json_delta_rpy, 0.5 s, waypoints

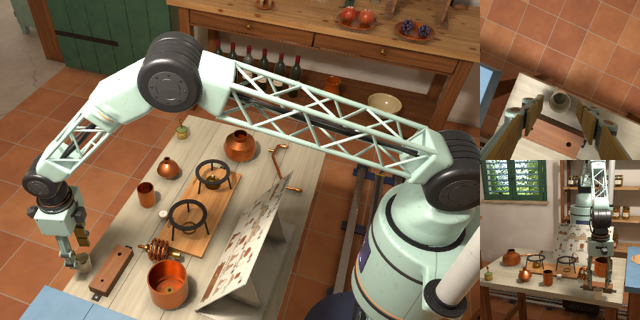R 952 263 87, 0 0 -100, 27 -96 0, 70. Camera 281 789 1195, 22 -68 -70, -94 -33 3

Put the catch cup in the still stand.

{"arm": {"position": {"x": 0.1, "y": 0.0, "z": -12.0}, "rotation": {"roll": 0.1, "pitch": -0.2, "yaw": 0.0}}}
